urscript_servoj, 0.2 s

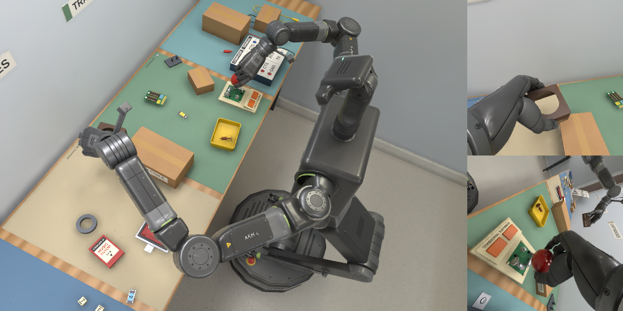R joints 89 79 -73 125 107 -54 -61, 426 -229 92, 50 4 -87, -6 100 1, 34, tips 14 13 124, 15 79 125, 6 45 63, -10 43 56, -22 41 51. L joints 104 53 -75 79 88 -65 47, 640 272 200, 8 -49 -87, -98 -18 0, 72, tips 15 -5 124, 21 -92 126, 4 -92 125, -12 -92 121, -27 -90 109. Torso joints 213. Base. Camera 186 647 1041, 11 -50 -86, -91 -40 12
servoj([1.5609, 1.3784, -1.2713, 2.1809, 1.8714, -0.9413, -1.0632]) # right
rq_move(165) # right
set_thumb([0.014, 0.013, 0.124]) # right
set_index([0.015, 0.079, 0.125]) # right
set_middle([0.006, 0.045, 0.063]) # right
set_ring([-0.010, 0.043, 0.056]) # right
set_little([-0.022, 0.041, 0.051]) # right
servoj([1.8081, 0.9251, -1.3070, 1.3840, 1.5283, -1.1307, 0.8282]) # left
rq_move(63) # left
set_thumb([0.015, -0.005, 0.124]) # left
set_index([0.021, -0.092, 0.126]) # left
set_middle([0.004, -0.092, 0.125]) # left
set_ring([-0.012, -0.092, 0.121]) # left
set_little([-0.027, -0.090, 0.109]) # left
set_torso([0.213])
set_base([0.000, 0.000, 0.0000])

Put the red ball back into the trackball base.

servoj([1.5545, 1.3803, -1.2738, 2.1813, 1.8679, -0.9359, -1.0675]) # right
rq_move(205) # right
set_thumb([0.015, 0.036, 0.120]) # right
set_index([0.017, 0.056, 0.121]) # right
set_little([-0.021, 0.041, 0.052]) # right
rq_move(103) # left
set_thumb([0.019, -0.064, 0.106]) # left
set_index([0.021, -0.057, 0.122]) # left
set_middle([0.004, -0.073, 0.122]) # left
set_ring([-0.012, -0.084, 0.122]) # left
set_little([-0.026, -0.089, 0.109]) # left
set_base([0.000, 0.000, -0.0001])
